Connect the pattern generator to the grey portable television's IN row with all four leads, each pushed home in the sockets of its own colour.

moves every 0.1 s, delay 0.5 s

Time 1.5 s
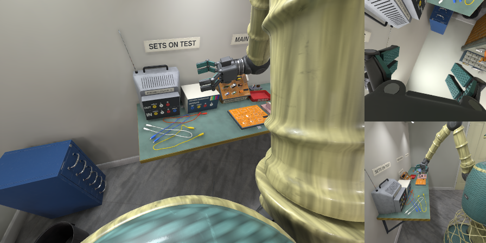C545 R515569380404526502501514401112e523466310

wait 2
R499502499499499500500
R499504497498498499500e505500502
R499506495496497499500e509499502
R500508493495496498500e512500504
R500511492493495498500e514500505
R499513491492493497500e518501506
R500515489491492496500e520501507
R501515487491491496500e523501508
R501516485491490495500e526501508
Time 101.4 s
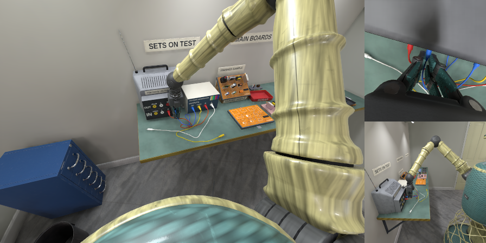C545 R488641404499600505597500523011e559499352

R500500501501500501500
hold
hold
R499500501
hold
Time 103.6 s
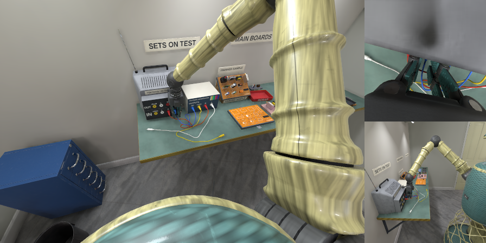C545 R488640405498600507597500524022e559498351

R476491486504472500500e503501500
R475496486503471500500e502507506
R474500486502471499500e499511510
R472504486500471498500
R471508485498471498500
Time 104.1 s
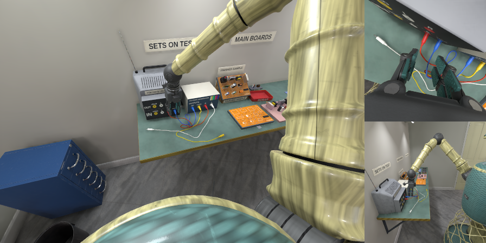C545 R484627398496599509590500544044e565492345

R472512486497472498500
R474516487497473498500e489525521
R478521489497477498500
R483528491497482499500
R489529494498488500500
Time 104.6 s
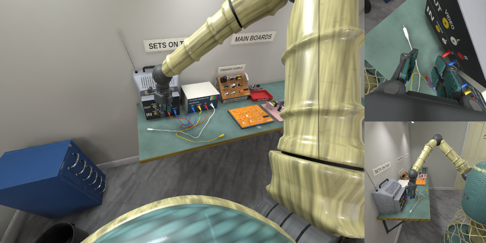C545 R470625390492599511554496584044e564495348

R495524497
R498515499500498501500e496509506
Re500505503
hold
hold
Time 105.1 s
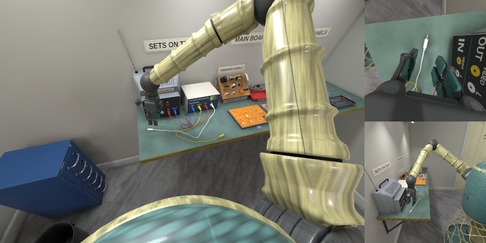C545 R457636384493600501510499599044e556508359

R499506500500502499481
R499512500
R499516500500501499500
R500516500e494509505
R500514500
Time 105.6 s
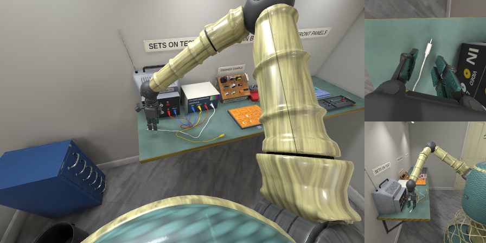C545 R456643383492600500505500600044e554512362

R500511500
hold
hold
R500502500500500500475
hold
